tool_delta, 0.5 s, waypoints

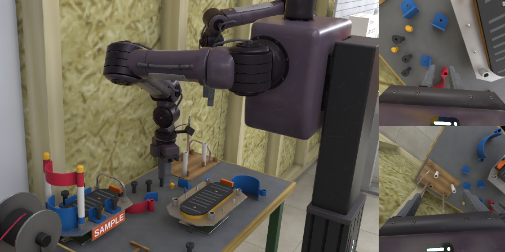R 94 481 1627, 0 100 1, 13 1 -99, 95. L -44 659 1333, 0 100 -1, 45 -1 -89, 29. Base. Camera 760, 2 34 94, 100 -5 0

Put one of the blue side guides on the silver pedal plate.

R500500499499500498500 L476462541501500518500 B500500500
